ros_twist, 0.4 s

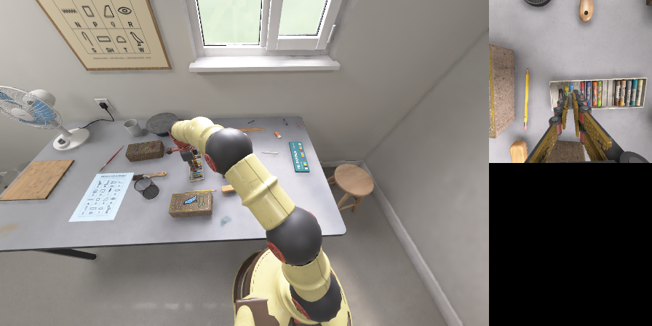R 592 445 59, 0 0 -100, 98 19 0, 9. Base. Head -3 53. Camera 52 193 812, 60 -3 -80, -5 -100 0

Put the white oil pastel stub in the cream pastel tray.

twist: {linear: {x: -0.085, y: -0.013, z: -0.031}, angular: {x: 0.00, y: 0.00, z: -0.02}}
gripper: {position: 0.007}
cmd_vel: {linear: {x: 0.000, y: 0.000}, angular: {z: 0.000}}
head: {pan: 0.00, tilt: 0.00}
